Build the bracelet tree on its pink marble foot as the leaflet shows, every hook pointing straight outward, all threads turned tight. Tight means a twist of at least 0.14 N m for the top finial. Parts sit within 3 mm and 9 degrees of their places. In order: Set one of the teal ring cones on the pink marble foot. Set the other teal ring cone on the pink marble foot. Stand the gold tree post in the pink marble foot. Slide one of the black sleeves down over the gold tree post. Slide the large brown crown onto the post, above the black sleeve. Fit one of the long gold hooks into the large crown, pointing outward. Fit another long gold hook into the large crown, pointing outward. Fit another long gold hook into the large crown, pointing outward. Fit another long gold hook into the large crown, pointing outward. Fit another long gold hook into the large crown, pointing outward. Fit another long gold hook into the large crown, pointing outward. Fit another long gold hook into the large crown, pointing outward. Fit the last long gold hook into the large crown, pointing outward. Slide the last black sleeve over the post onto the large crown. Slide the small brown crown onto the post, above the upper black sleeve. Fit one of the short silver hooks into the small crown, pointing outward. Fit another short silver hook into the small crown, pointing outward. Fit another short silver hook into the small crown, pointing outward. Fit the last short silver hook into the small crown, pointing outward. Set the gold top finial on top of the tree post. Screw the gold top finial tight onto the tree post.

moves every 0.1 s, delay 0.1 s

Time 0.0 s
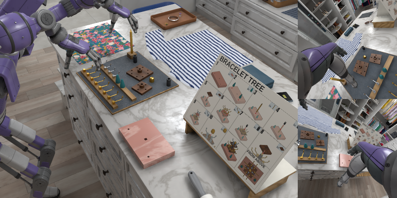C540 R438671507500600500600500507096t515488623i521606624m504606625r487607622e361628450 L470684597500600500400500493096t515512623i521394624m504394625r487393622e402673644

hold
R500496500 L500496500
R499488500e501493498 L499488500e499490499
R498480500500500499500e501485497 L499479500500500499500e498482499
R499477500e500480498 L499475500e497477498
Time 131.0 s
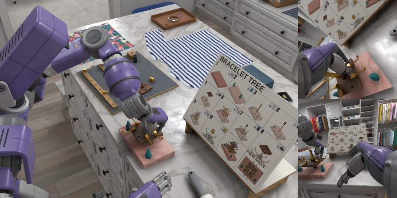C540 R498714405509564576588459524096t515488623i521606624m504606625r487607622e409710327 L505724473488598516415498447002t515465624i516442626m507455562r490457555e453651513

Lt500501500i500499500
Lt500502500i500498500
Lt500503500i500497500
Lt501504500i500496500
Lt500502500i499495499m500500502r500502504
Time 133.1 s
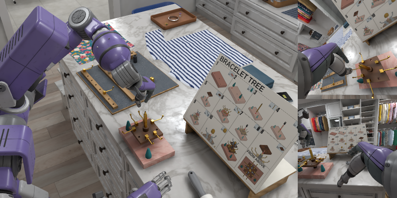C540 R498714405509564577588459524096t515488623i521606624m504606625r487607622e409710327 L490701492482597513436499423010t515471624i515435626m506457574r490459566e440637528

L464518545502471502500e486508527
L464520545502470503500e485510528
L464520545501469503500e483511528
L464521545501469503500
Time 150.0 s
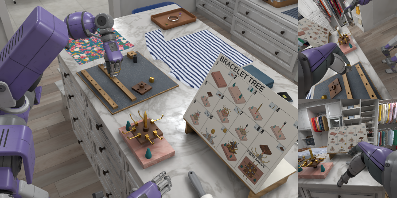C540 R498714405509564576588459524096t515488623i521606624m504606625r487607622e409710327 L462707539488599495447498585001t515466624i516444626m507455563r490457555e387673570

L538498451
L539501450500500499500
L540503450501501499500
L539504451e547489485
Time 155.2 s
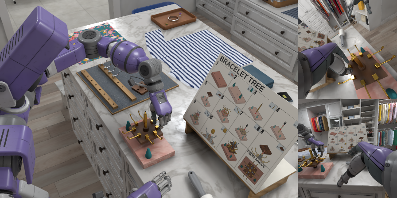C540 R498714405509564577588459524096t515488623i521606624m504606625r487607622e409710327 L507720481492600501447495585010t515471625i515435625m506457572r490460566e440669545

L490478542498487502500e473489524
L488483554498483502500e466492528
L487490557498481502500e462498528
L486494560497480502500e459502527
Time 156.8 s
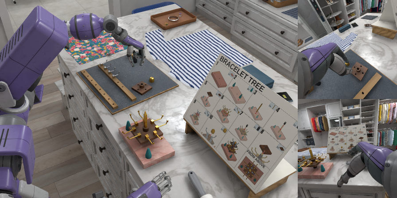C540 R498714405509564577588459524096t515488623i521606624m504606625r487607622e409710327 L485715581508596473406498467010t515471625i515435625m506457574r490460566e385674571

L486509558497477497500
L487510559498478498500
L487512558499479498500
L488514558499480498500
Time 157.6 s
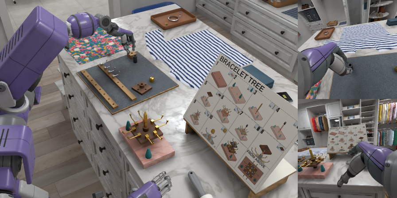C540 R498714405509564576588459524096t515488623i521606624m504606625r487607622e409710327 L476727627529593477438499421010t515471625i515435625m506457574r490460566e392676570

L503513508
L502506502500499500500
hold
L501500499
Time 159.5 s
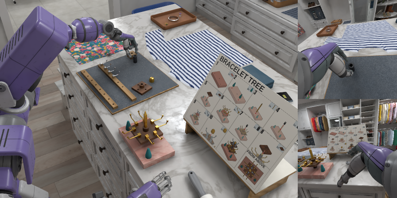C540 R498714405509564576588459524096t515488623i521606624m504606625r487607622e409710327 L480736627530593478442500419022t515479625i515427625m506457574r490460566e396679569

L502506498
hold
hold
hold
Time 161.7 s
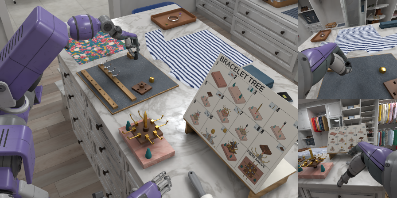C540 R498714405509564577588459524096t515488623i521606624m504606625r487607622e409710327 L483720605528593475432501427006t515468624i515437625m506456566r490459558e383676571

L507478445499511501500m500499498r500499499
L507478443499511501500
L507479443499512500500
L507480443499513500500m500499499r500499499
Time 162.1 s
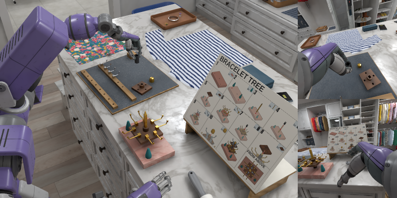C540 R498714405509564577588459524096t515488623i521606624m504606625r487607622e409710327 L486710581523593471421500438007t515468624i515437625m506456563r490458556e381675571

L508482443499513500500
Re500500500 L508483443499513500500e512491500
L507484443499512501500
L508482442500512500500
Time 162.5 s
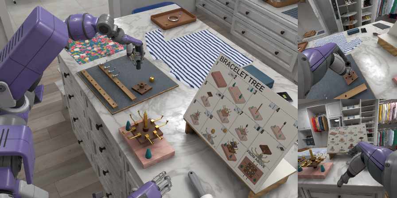C540 R498714405509564576588459524096t515488623i521606624m504606625r487607622e409710327 L488702556517593467411500454007t515468624i515437625m506455562r490457555e385672570

L508485442500513500500
L507486443499512500500
L507486441499512500500
L507487443500512500500e528485493
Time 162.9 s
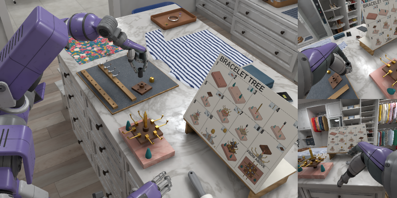C540 R498714405509564576588459524096t515488623i521606624m504606625r487607622e409710327 L491695530511593465404500471007t515468624i515437625m506455562r490457555e396667569

L508489442500511500500e529481491
L508490442499510500500
L507491440499510500500
L507494442500509500500
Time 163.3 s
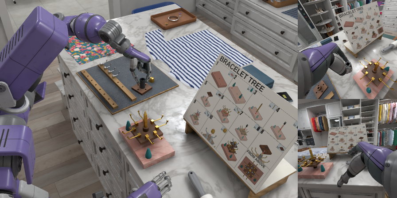C540 R498714405509564576588459524096t515488623i521606624m504606625r487607622e409710327 L494690504505593463401500487007t515468624i515437625m506455562r490457555e410660564

L507499445500508500500e534486481
L506506450499507500500e530488481
L504511464499505500500
L502514483
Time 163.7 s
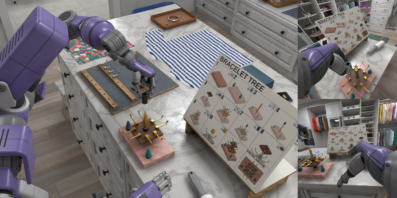C540 R498714405509564576588459524096t515488623i521606624m504606625r487607622e409710327 L496691481500593463400499499007t515468624i515437625m506455562r490457555e423655556

L501511496
hold
hold
hold
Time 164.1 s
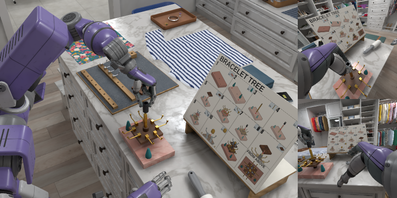C540 R498714405509564576588459524096t515488623i521606624m504606625r487607622e409710327 L496695479500593463400500500007t515468624i515437625m506455562r490457555e424656556

hold
hold
L499501500500501500500
L499502500500502500500
L499503501500502500500
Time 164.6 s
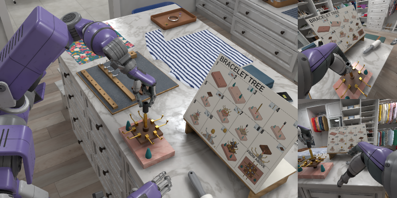C540 R498714405509564576588459524096t515488623i521606624m504606625r487607622e409710327 L496695479499593463400500501007t515468624i515437625m506455562r490457555e423657556

L500503501
L500504500
L500505499
L500505500
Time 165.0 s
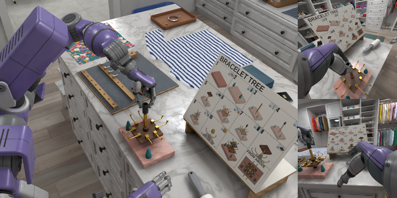C540 R498714405509564577588459524096t515488623i521606624m504606625r487607622e409710327 L496697479499593463400500502007t515468624i515437625m506455562r490457555e423658556

L500505500
L500505500
L500505500
L500505500
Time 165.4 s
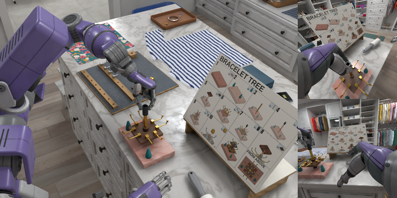C540 R498714405509564576588459524096t515488623i521606624m504606625r487607622e409710327 L496699479499593463400500502007t515468624i515437625m506455562r490457555e424659556

L500504500
L500503500
hold
hold
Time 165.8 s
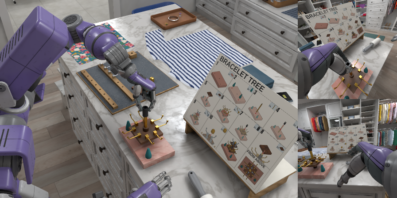C540 R498714405509564576588459524096t515488623i521606624m504606625r487607622e409710327 L496700479499593463400500502007t515468624i515437625m506455562r490457555e424659557

L500500500
hold
L500503500
L500509500500501500500
L500517501
L500525501
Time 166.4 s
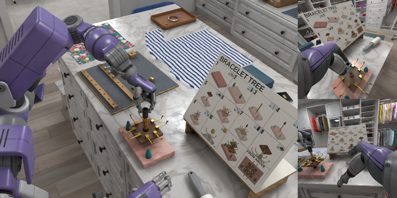C540 R498714405509564576588459524096t515488623i521606624m504606625r487607622e409710327 L496704479499593463400500503007t515468624i515437625m506455562r490457555e424661557

L500527500500501500500
L501523500e502507500
L501518501
L500511500
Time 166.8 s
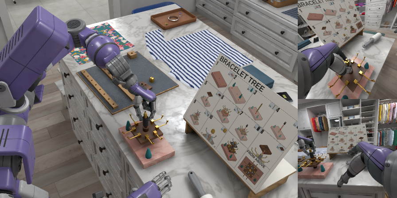C540 R498714405509564576588459524096t515488623i521606624m504606625r487607622e409710327 L496714479498593463400500504007t515468624i515437625m506455562r490457555e425665557

L500506500
hold
hold
L500501500
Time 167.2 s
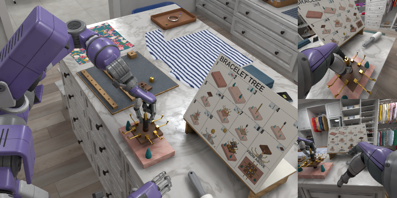C540 R498714405509564576588459524096t515488623i521606624m504606625r487607622e409710327 L496716479498593463400500504009t515469625i515436625m506455562r490457555e425666557

Lt501488497i502511497
Lt500498500i500502500
Lt500501500i500499500
Lt500501500i500499500
Lt500502500i500498500
Lt500502500i500498500
Lt500509500i500493500m500501503r500501503
Lt500509500i500493500m500502507r500501505
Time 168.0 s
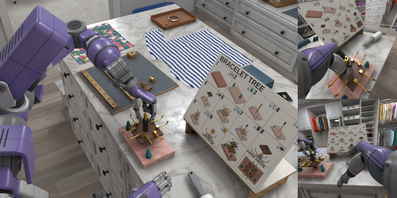C540 R498714405509564577588459524096t515488623i521606624m504606625r487607622e409710327 L496716479498593463400500504013t515472625i515433625m506455562r490457556e425666557

Lm500502507r500501506
Lm500501507r500501506
Li500499500m500500505r500501505
hold
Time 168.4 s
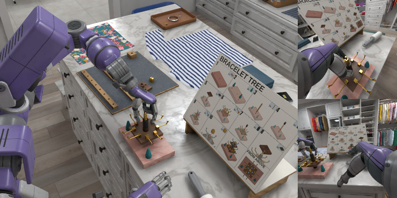C540 R498714405509564576588459524096t515488623i521606624m504606625r487607622e409710327 L496716479498593463400500504023t515480625i515427625m506457572r490459563e425666557

Lm500499502r500501502
L500499502
L500497504
L500494509
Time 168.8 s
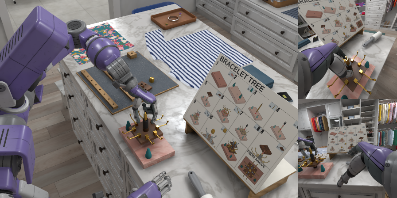C540 R498714405509564576588459524096t515488623i521606624m504606625r487607622e409710327 L496716480498593463400500504024t515480625i515426625m506456574r490460566e424666558

L500493519501501500500
L499494534503502500500
L498498547505503499500
L498502554506503499500e472504514
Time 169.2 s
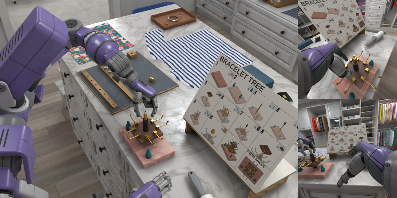C540 R498714405509564577588459524096t515488623i521606624m504606625r487607622e409710327 L496713491498594466400500506024t515480625i515426625m506456574r490460566e416667562

L498506557507504500500e473505513
L497508557508504500500e476506511
L496510558509505499500e477507509
L496509558509505499500e480506506
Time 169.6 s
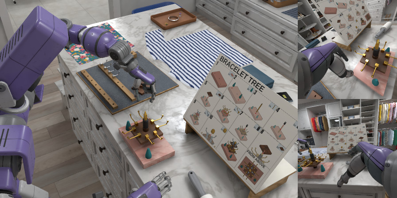C540 R498714405509564577588459524096t515488623i521606624m504606625r487607622e409710327 L495716516497597476401500511024t515480625i515426625m506456574r490460566e405669567

L497511558509505499500e483507505
L497513556508505499500e486506504
L496515557508504499500
L496514555508504498500
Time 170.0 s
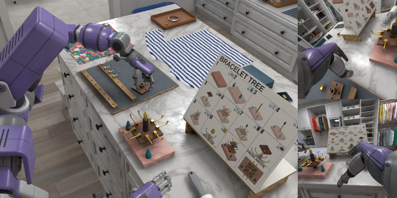C540 R498714405509564577588459524096t515488623i521606624m504606625r487607622e409710327 L494721542498599488402500518024t515480625i515426625m506456574r490460566e398672569

L496516555508504498500
L496517548506503499500
L496517540505502499500
L498515526504502499500
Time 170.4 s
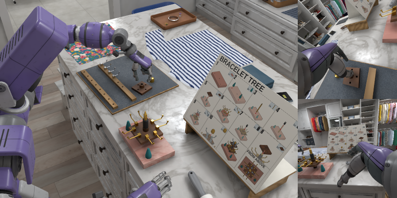C540 R498714405509564576588459524096t515488623i521606624m504606625r487607622e409710327 L492728565499600497403500523024t515480625i515426625m506456574r490460566e396675569

L499511513
L499505504
hold
hold
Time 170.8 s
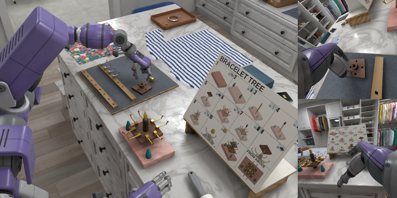C540 R498714405509564576588459524096t515488623i521606624m504606625r487607622e409710327 L492732570500600500403500525024t515480625i515426625m506456574r490460566e396676569

hold
hold
L500505498
L500510496
L499514494
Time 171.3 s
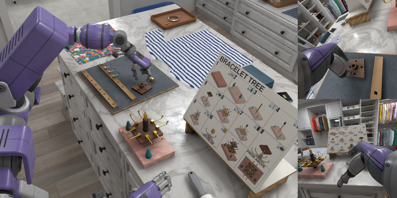C540 R498714405509564576588459524096t515488623i521606624m504606625r487607622e409710327 L492734569500600500403500525024t515480625i515426625m506456574r490460566e396676569

L499515494
L499513495
L500508497
L500504498
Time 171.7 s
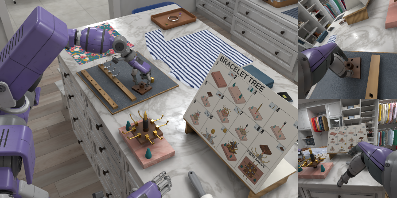C540 R498714405509564576588459524096t515488623i521606624m504606625r487607622e409710327 L491740567500600500403500525024t515480625i515426625m506456574r490460566e396677569

hold
L500500500
hold
Lt500496500i500503500
Lt500494500i500505500
Li500505500
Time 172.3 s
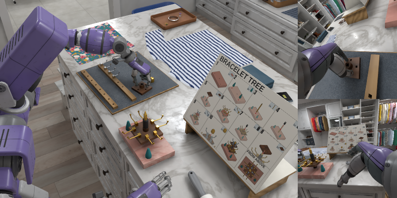C540 R498714405509564576588459524096t515488623i521606624m504606625r487607622e409710327 L491740567500600500403500525019t515477625i515429625m506456574r490460566e396678569

Lt500495500i500505500
Lt500495500i500505500
Lt500495500i500505500
Lt500495500i500505500
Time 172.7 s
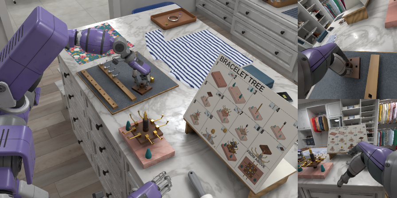C540 R498714405509564576588459524096t515488623i521606624m504606625r487607622e409710327 L491740567500600500403500525011t515471625i515435626m506456574r490460566e396678569

Lt500497499i500503499
Lt500490497i501510497m500500498r500499498
Lt501483494i503517494m500500497r500500497
L500499499t502480493i503519493m500500497r500500497
L500491495i503520493m500500497r500500497
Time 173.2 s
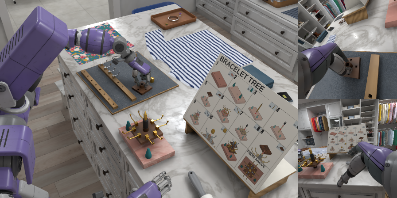C540 R498714405509564576588459524096t515488623i521606624m504606625r487607622e409710327 L491740567500600500403500525008t515469624i516436625m507456572r490460564e396678569

L501481489500501500500m500500497r500500497e498491501
L502471476500502500500m500500497r500500497
L503466463500503500500m500500497r500500497
L503466456500504501500
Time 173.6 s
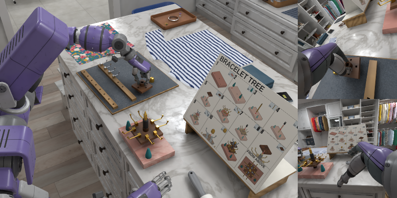C540 R498714405509564576588459524096t515488623i521606624m504606625r487607622e410710327 L492730559500600500404500527008t515469624i515436625m507456568r490460560e396674569

L503467453500505501500m500500497r500499498
L503468451500505500500
L503469450500505500500m500500497r500499498
L504470450500505500500
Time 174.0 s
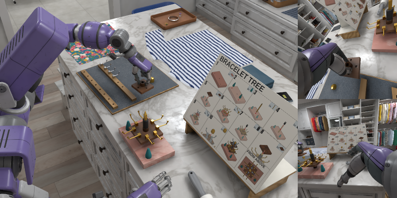C540 R498714405509564576588459524096t515488623i521606624m504606625r487607622e410710327 L493716539500600501406500533008t515469624i515436625m507456565r490459557e400670568

L504471449499505500500e521482492
L503472448499506500500m500499499r499498499
L503473449500506500500
L503476449500505501500
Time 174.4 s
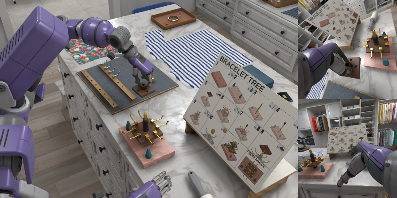C540 R498714405509564577588459524096t515488623i521606624m504606625r487607622e409710327 L494704516500600501409500541008t515469624i515436625m507455563r490457556e410663564

L504476447499505500500
L504478446499505500500e529480480
L503482445500504500500e530478476
L503492450500503500500e526484478
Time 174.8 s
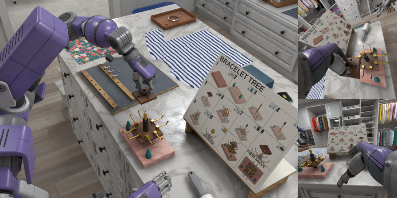C540 R498714405509564576588459524096t515488623i521606624m504606625r487607622e409710327 L495694493500600500412500547008t515469624i515436625m507455563r489456555e423654555

L503503460499503500500e521492482
L501509477e513499490
L500511492
L500508499
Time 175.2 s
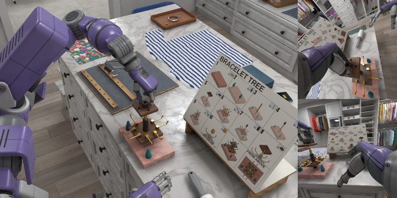C540 R498714405509564576588459524096t515488623i521606624m504606625r487607622e409710327 L496695478499600500413499550008t515469624i515436625m507455563r489456555e429653550

L500504500
hold
hold
hold
L500500501500500499500
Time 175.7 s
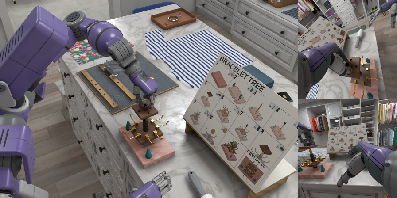C540 R498714405509564576588459524096t515488623i521606624m504606625r487607622e409710327 L496696478500600500414500550008t515469624i515436625m507455563r489456555e429653550

L500502501500499498500
L500503501500498498500
L500504501
L500505501
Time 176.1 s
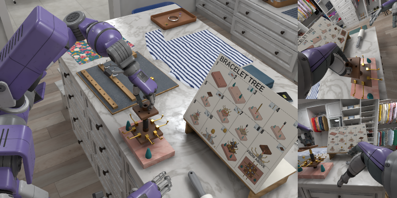C540 R498714405509564576588459524096t515488623i521606624m504606625r487607622e409710327 L496698479502600500413502549008t515469624i515436625m507455563r489456555e429654551

L500506501
L500505500
L500504500
L500505500
